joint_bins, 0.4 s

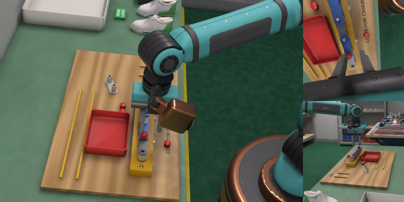R joints -6 5 93 0 82 -62, 711 65 105, 0 0 -100, -92 39 1, 34. Camera 1132 929 972, -33 -70 -63, -93 35 10

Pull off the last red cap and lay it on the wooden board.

128 131 129 128 124 128 79
